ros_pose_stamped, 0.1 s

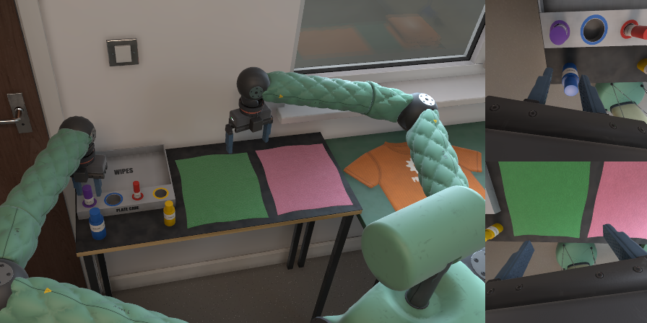R 745 -38 218, 0 0 -100, 0 -100 0, 110. L 824 417 141, 0 0 -100, -49 -87 0, 43. Base. Camera -204 567 1188, 62 -39 -68, -48 -88 7
right_pose: {position: {x: 0.7450, y: -0.0378, z: 0.2181}, orientation: {x: 1.000, y: 0.000, z: -0.001, w: 0.001}}
right_gripper: {position: 0.1100}
left_pose: {position: {x: 0.8236, y: 0.4171, z: 0.1413}, orientation: {x: -0.967, y: 0.254, z: -0.001, w: 0.000}}
left_gripper: {position: 0.0425}
base: {forward: 0.0000, left: 0.0000, turn_left: 0.000}

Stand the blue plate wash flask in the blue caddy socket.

right_pose: {position: {x: 0.7453, y: -0.0371, z: 0.2178}, orientation: {x: 1.000, y: 0.000, z: -0.001, w: 0.002}}
left_pose: {position: {x: 0.7850, y: 0.4200, z: 0.1370}, orientation: {x: -0.967, y: 0.254, z: 0.000, w: -0.001}}
left_gripper: {position: 0.0455}
base: {forward: 0.0000, left: 0.0001, turn_left: 0.000}
